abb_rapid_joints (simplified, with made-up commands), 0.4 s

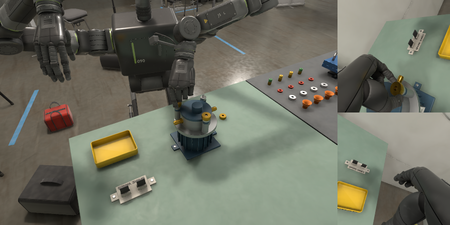R joints 135 58 -76 111 -86 102 -127, 435 -250 1129, 0 0 -100, 100 0 0, 96, tips 15 -12 123, 21 106 124, 4 106 125, -13 107 122, -28 104 102. L joints -40 147 70 115 87 -60 64, 480 53 980, 0 0 -100, -93 37 0, 13, tips 14 -27 124, 15 -66 125, 7 -45 63, -10 -42 56, -22 -42 51. Torso joints 174. Base. Camera 1037 -51 1417, -76 10 -65, 17 98 -5
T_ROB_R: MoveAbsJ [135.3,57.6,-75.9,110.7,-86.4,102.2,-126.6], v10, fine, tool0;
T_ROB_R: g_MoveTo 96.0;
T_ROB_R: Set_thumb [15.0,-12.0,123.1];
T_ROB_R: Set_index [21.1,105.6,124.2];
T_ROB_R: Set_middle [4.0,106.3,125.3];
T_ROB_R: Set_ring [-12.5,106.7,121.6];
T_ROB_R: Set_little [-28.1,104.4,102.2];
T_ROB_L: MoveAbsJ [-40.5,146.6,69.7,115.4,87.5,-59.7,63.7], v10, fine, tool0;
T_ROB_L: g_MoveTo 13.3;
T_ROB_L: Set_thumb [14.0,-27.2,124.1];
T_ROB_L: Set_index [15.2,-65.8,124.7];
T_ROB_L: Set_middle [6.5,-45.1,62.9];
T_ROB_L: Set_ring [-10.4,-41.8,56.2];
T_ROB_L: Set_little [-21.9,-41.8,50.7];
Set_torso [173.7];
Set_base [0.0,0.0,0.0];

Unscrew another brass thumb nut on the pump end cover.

T_ROB_R: MoveAbsJ [135.3,57.6,-75.9,110.7,-86.4,102.1,-126.7], v10, fine, tool0;
T_ROB_R: Set_thumb [14.9,-12.0,123.1];
T_ROB_L: MoveAbsJ [-49.6,140.8,77.1,109.2,102.9,-53.7,18.5], v100, fine, tool0;
T_ROB_L: g_MoveTo 17.4;
T_ROB_L: Set_thumb [14.0,-24.0,124.4];
T_ROB_L: Set_index [15.0,-69.1,124.9];
T_ROB_L: Set_middle [6.6,-45.1,62.8];
T_ROB_L: Set_ring [-10.4,-41.7,57.2];
T_ROB_L: Set_little [-21.4,-41.8,50.5];
